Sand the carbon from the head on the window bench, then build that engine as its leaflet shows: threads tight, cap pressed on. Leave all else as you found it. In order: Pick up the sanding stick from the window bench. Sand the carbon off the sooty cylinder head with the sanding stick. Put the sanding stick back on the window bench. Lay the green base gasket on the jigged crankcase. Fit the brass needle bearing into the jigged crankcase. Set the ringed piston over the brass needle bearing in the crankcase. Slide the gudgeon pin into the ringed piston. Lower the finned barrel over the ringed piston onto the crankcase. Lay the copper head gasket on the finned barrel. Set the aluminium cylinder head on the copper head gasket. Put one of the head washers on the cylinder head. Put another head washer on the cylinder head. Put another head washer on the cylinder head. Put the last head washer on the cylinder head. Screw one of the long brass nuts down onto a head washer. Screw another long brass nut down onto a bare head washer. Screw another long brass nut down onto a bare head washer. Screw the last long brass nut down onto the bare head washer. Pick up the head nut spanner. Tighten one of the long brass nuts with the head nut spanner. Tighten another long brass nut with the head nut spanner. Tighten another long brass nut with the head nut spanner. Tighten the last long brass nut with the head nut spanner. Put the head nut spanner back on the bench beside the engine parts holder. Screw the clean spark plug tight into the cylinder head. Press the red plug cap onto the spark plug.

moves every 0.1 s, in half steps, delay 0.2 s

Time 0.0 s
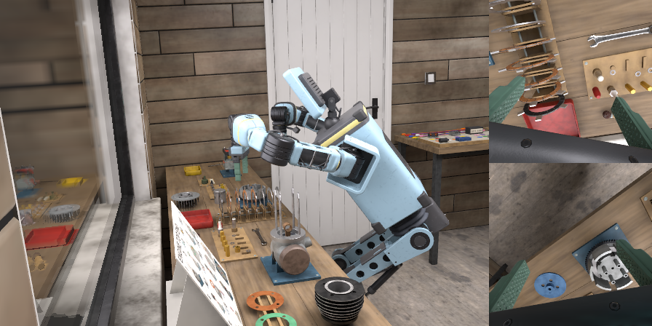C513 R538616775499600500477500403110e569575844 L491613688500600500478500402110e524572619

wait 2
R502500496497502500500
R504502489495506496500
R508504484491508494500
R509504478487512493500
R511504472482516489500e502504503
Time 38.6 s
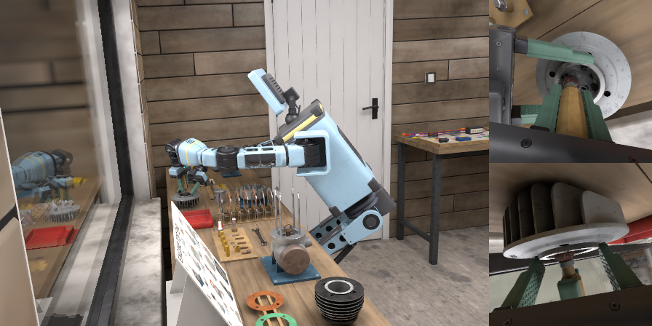C513 R419649766459552426587500451069e502626855 L420647769511598519453522415025e477599714

L491510504
L476510495
L464508482
L482508466501500502500
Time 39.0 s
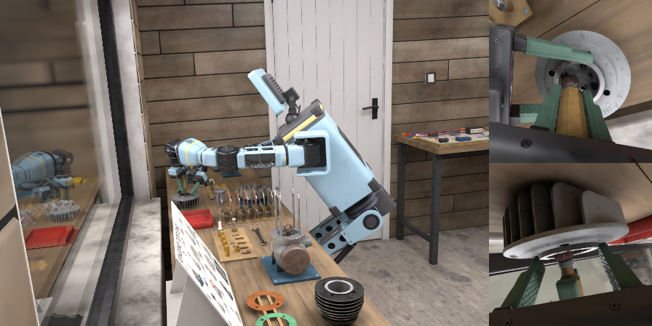C513 R419649766459552426587500451069e502626855 L420647769512597519453522415025e477599716

L508508458
L535506476
R501528502 L546508505
L529508535
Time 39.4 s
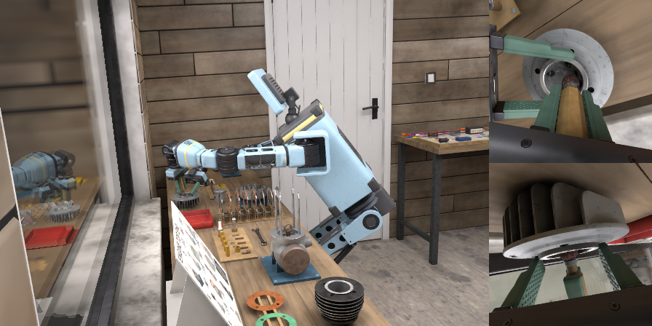C513 R419649766459552425587500452069e502626855 L419647763511597521453524415025e477600712

L502508549
L474510545
L454510522
L456510488
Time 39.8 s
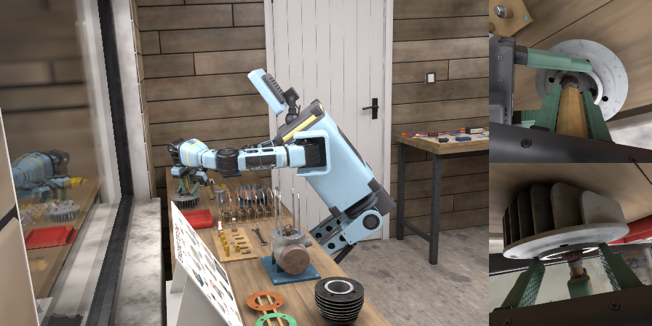C513 R419649766459552425588500452069e502626855 L422646769510598519453521414025e477601710

L471508465
L500506454
L532506463
L545506493
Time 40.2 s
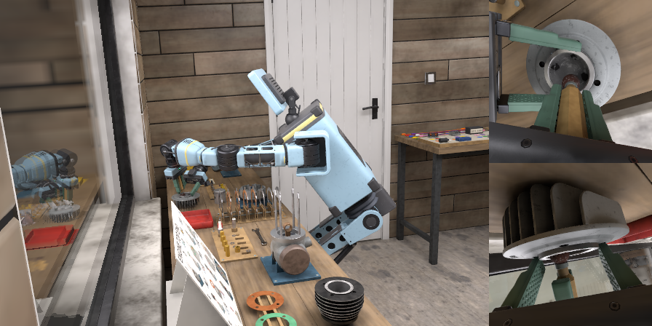C513 R419649766459552425588500452069e502626855 L416647765512597520453524415025e477599720

L542508526
L515508546
L486510551
L461508528
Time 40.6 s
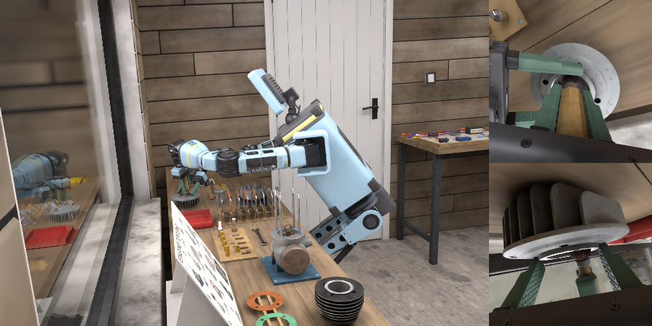C513 R419649766459552425588500452069e502627855 L424646766508598520453522415025e477602705

L450510503
L464508472
R500526500 L488504454
L520506457
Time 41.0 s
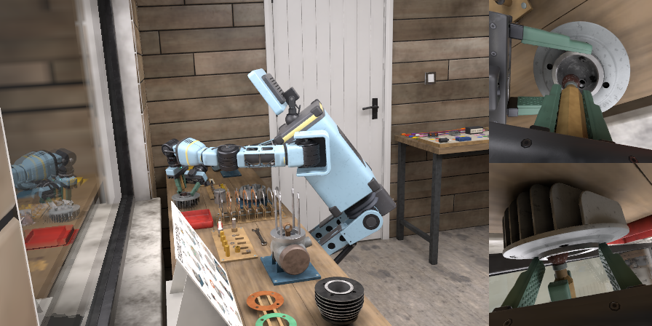C513 R419649766459552425588500452068e502626855 L417647769513597519453523415025e477599722

L544506479
L545506516
L529508541
L495508549
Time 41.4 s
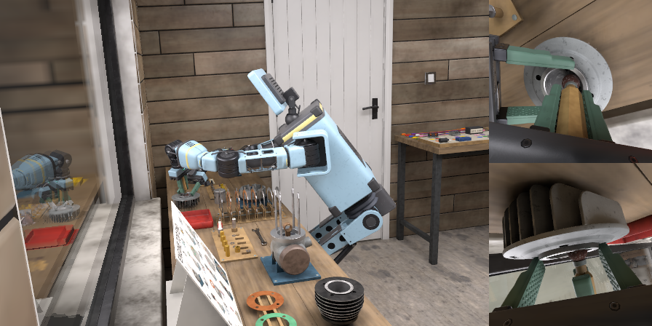C513 R419649766459552425588500452069e502627855 L422646763509597521453523415025e477603707

L469510541
L454508512
L454508482
R500528500 L478506459
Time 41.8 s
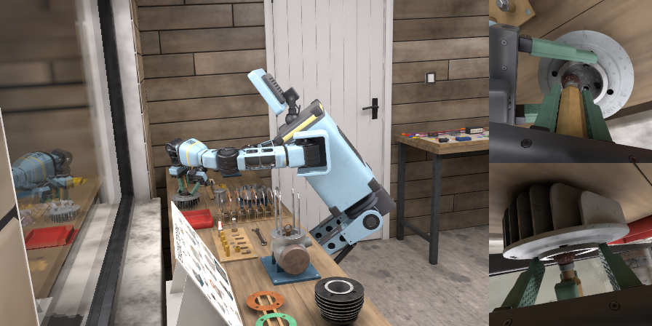C513 R420649766459552425588500452068e502627855 L420647770512598518453522415025e477601716

L508506451
L537504472
L550506502
L534508532
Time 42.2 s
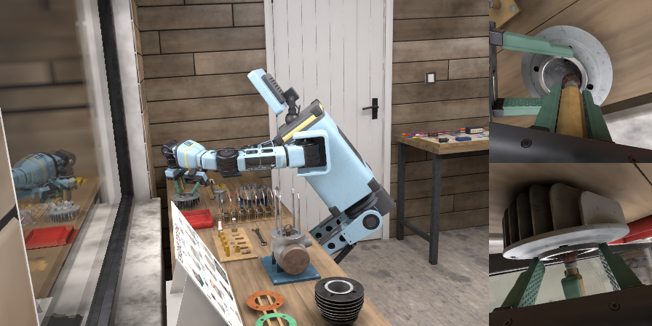C513 R419649766459552425588500452068e502627855 L418647763511597521453524415025e477602713

L510510550
L480508546
L457508526
L454508492
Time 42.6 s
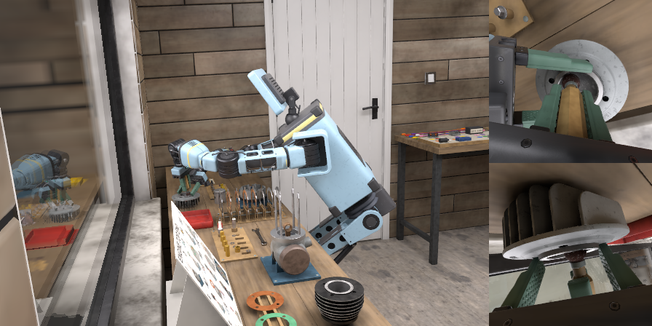C513 R420649766459552425588500452069e502627855 L423647768509598519453521414025e477604709

L466506465
L496504455
L528506461
L544506489
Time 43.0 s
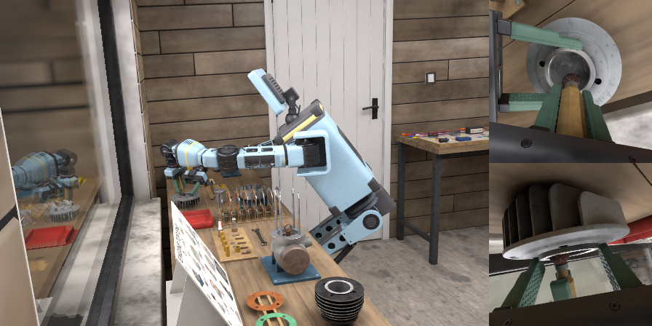C513 R419649766459552425588500452068e502627855 L416647766512597520453523415025e477600721

L546508520
L520508543
L492508549498502494500
L470508530
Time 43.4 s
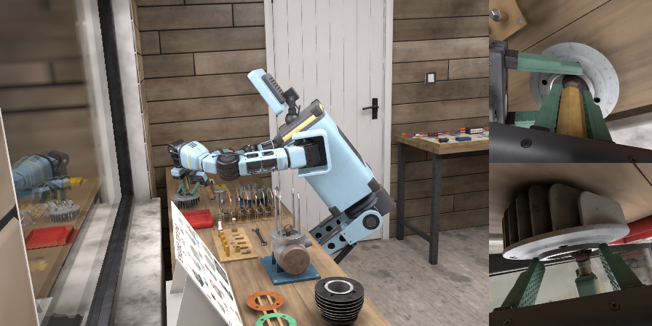C513 R420649766459552425588500452069e502627855 L423647765508598520453522415025e477605706

L459508506
L471506495
L487504500
hold
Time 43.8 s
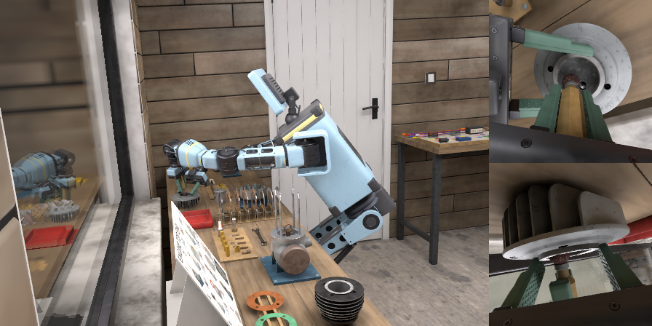C513 R420649766459552425588500452068e502627855 L418647769512597520453523415025e477602719

hold
L497506502
L513506507
L532506509498498501500
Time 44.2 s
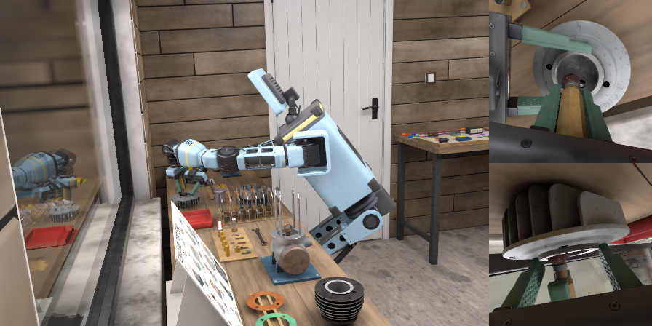C513 R420649766459552425588500452068e502627855 L418647769512597520453523415025e477601721

L537506489
L529506465
L499508456
R498526501 L468510461
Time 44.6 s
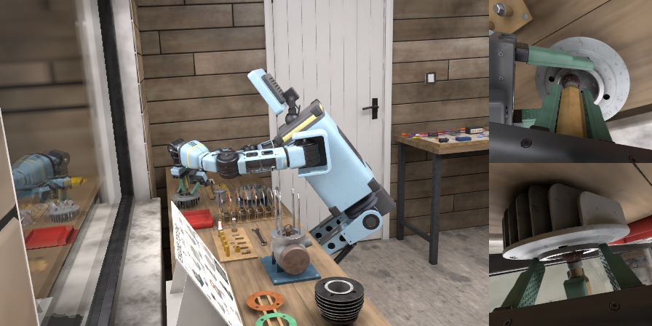C513 R420649766459552425588500452068e502627855 L423647767509598519453521414025e477605711

L452510489
L452508519
L479508541
R500528503 L506508548
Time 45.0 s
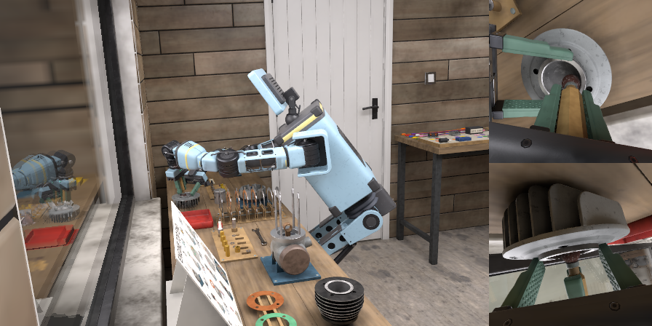C513 R419649766459552425588500452068e502627855 L417647764512597521453524415025e477604713

L531506531
L546508505
L538508474
L516508455
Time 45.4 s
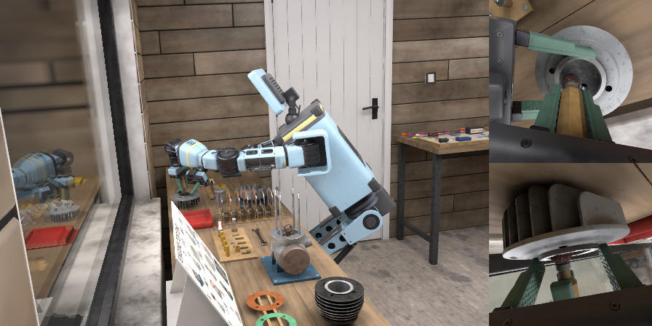C513 R419649766459552425588500452068e502627855 L420647770510598518453520414025e477603719

L480508457
L455510477
L450510508
L464508535
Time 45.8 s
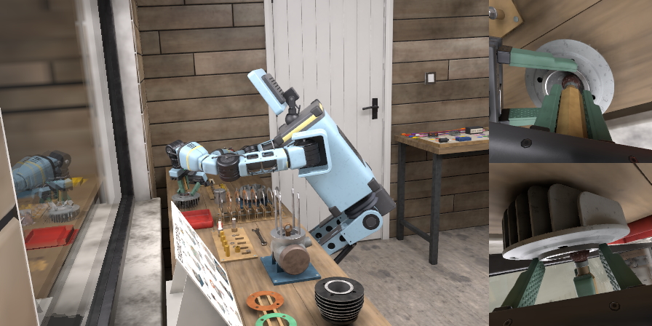C513 R419649766459552425588500452068e502627855 L420647763510597521453523415025e477607708

L495508546
L523506540
L541508514
L547508486
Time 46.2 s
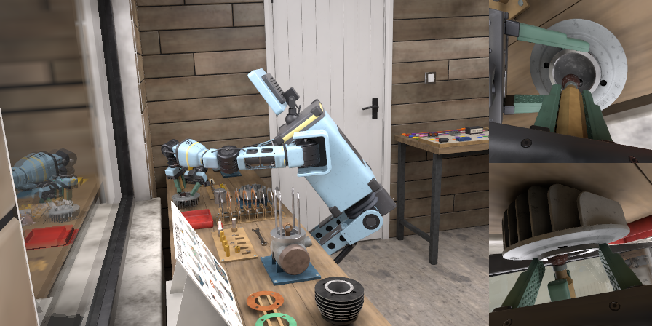C513 R419649766459552425587500452068e502627855 L417647769511598518453522414025e477602723

L524506462
L495508454
L466508468
L447510493
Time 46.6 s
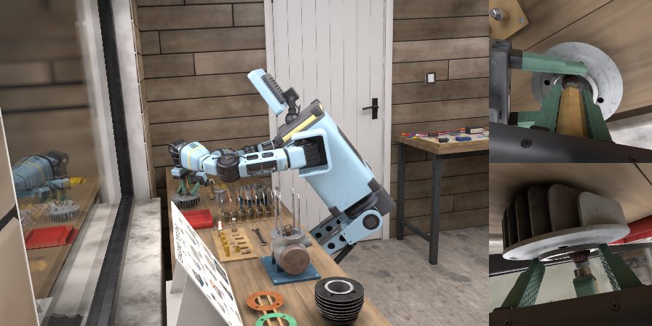C513 R419649766459552425588500452068e502627855 L423647764509598520453522414025e477608708

L459508526
L481508545
L513508543
L539506531
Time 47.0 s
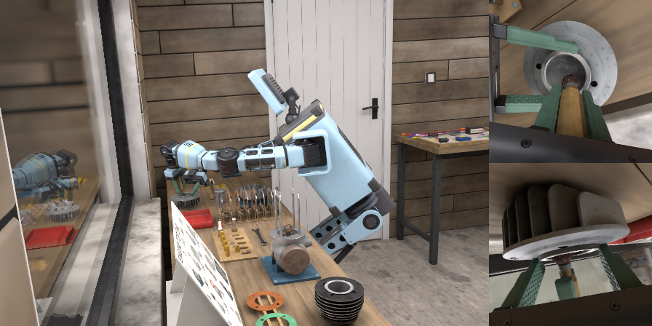C513 R419649766459552425588500452068e502627855 L416647766512597520453523415025e477603719

L544508494
L537508469
L506508455
L474508457
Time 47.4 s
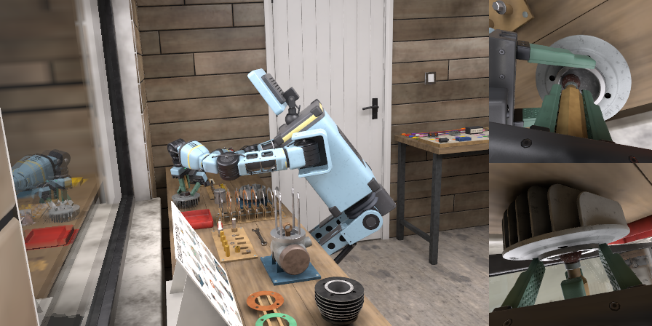C513 R419649766459552425588500452068e502627855 L423647768509598519453521414025e477607714

L453508485
L451510515
L473508538
L501508547
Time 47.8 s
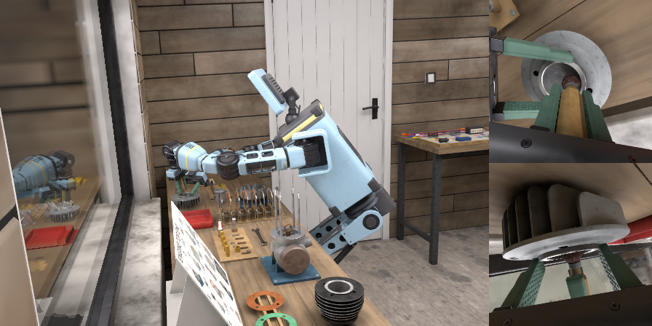C513 R419649766459552425588500452068e502627855 L417647763512597521453524415025e477606712

L527506535
L545508513
L540508480
L523508457
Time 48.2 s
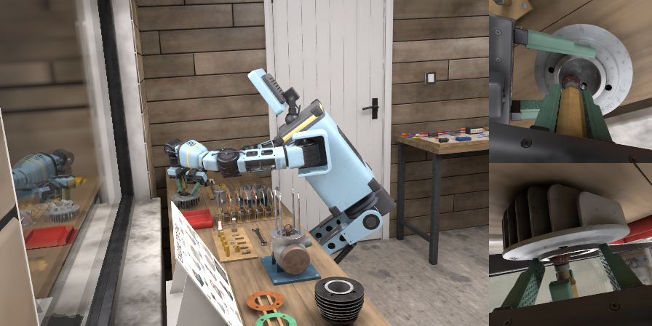C513 R419649766459552425588500452068e502627855 L420647770510598518453520414025e477605720

L487506457
L460510470
L450510500
L459508529
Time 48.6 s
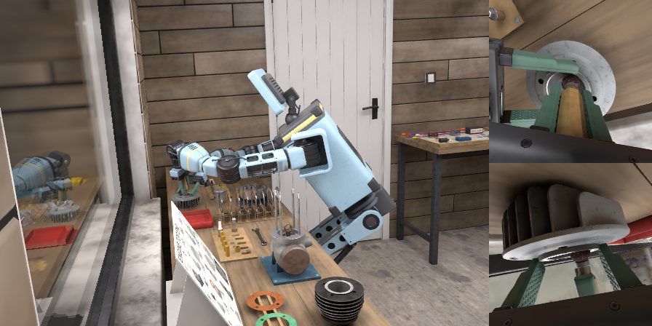C513 R419649766459552425588500452068e502627855 L421647763510597521453523415025e478609708

L491508537
L517508535
L517506522
hold
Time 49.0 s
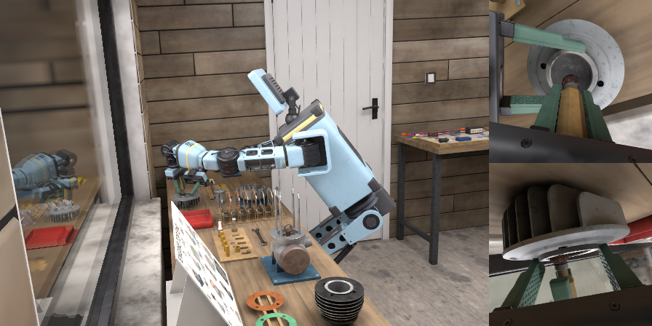C513 R419649766459552425588500452068e502627855 L417648768511598519453522414025e477603722

L500506507
hold
L498506504
L487506493503502498500
L477506477
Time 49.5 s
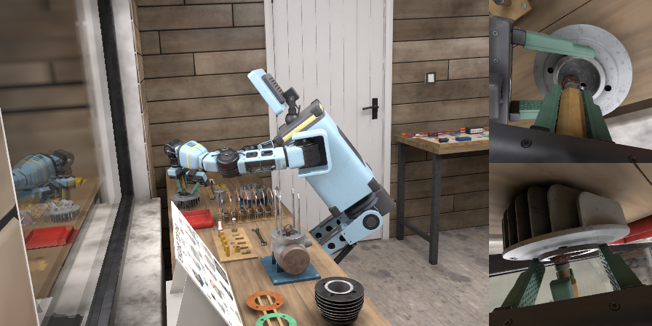C513 R419649766459552425588500452068e502627855 L419648769510598519453521414025e477606720

L492506463
L517506459
L540506480500500500500
L548508511
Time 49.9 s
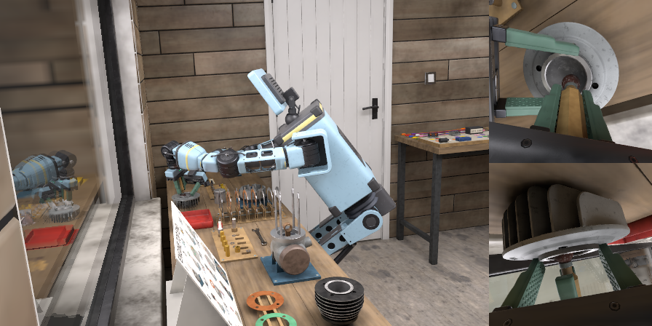C513 R419649766459552425588500452068e502627855 L418648764511597521453524415025e477605718

L531510537
L502510549
L473512543
L453510521
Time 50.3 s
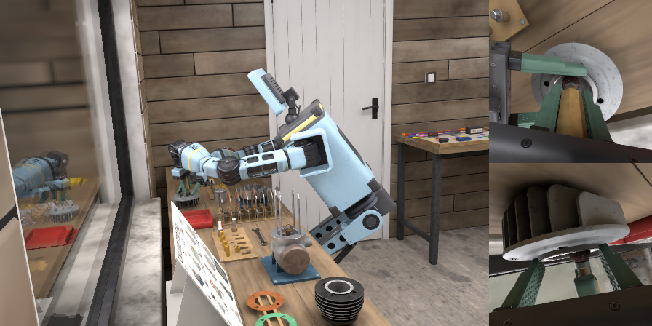C513 R420649766459552425588499452068e502627855 L423647767509597520453522415025e478611709

L459508486
L475506461
L506508452
L537506467
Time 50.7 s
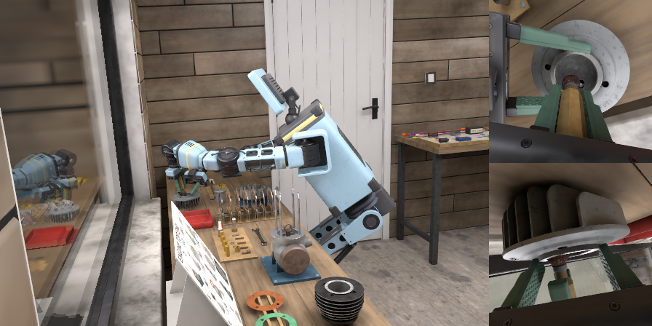C513 R419649766459552425588499452068e502627855 L416647768512597520453523415025e478604723

L547506499
L540508530
L514510547
L483510551
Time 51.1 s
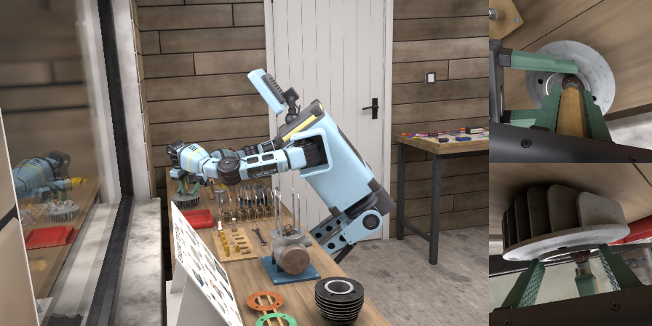C513 R420649766459552425588499452068e502627855 L423647764509597522453523415025e478611709

L461508528
L452508499
L467508470
L494506452
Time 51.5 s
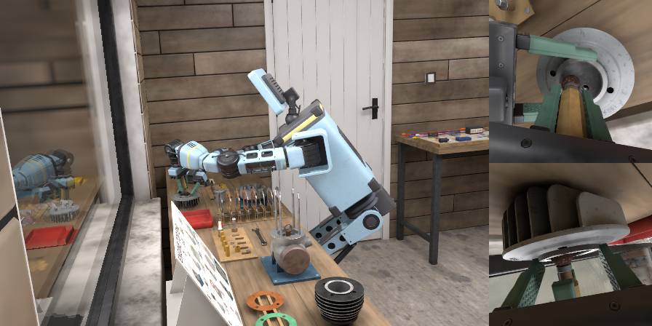C513 R420649766460552425588499452068e502627855 L419647770512597519453523415025e478607720

L525506461
L548506484
L545508519
L527508542
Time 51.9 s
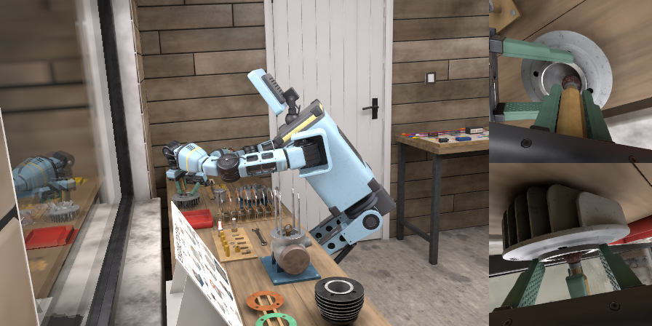C513 R420649766459552425588499452068e502627855 L420648763510597522453524415025e477609713

L494508548
R498526501 L469510541
L456508511
L457506480
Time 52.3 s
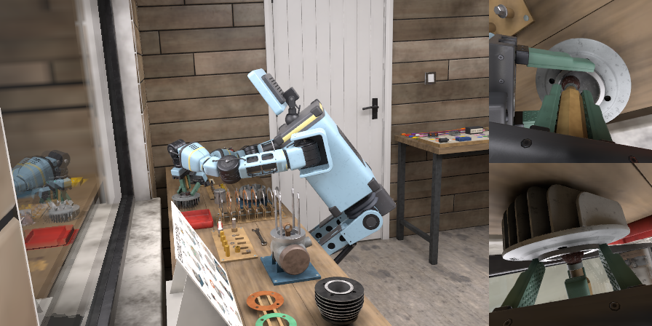C513 R420649766460552425588499452068e502627855 L422647769511598520453522415025e478611714

L483506458
L514506452
L539504475
L549506505
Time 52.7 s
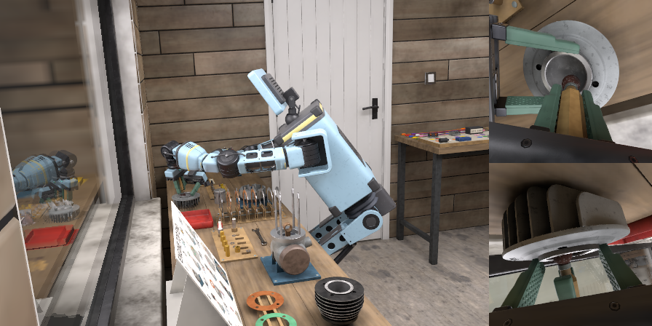C513 R419649766459552425588499452068e502627855 L417648765511597521453524415025e477606720

L534508535
L509510548
L478508547
L454508525
